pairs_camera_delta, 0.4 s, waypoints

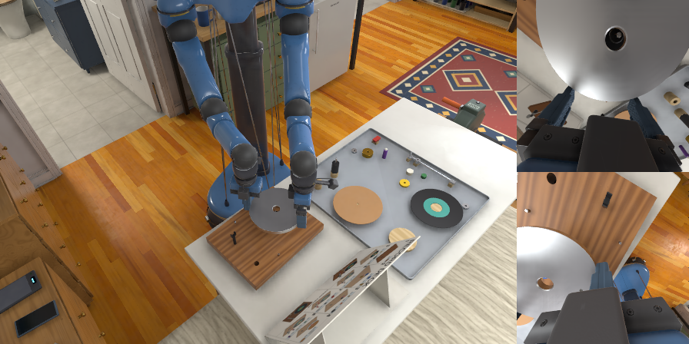R -36 110 1241, 2 70 71, -98 -14 17, 0. L 147 128 1205, 9 68 73, 20 -73 65, 94. Base. Camera 1109, -6 -68 -73

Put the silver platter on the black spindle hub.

R: position x=+9 y=-4 z=-5 rotation rx=-0.8 ry=+0.9 rz=-1.4 | L: position x=-10 y=-2 z=+0 rotation rx=-0.2 ry=-1.1 rz=+1.4 | base forward=+0 left=+0 turn_left=+0.0
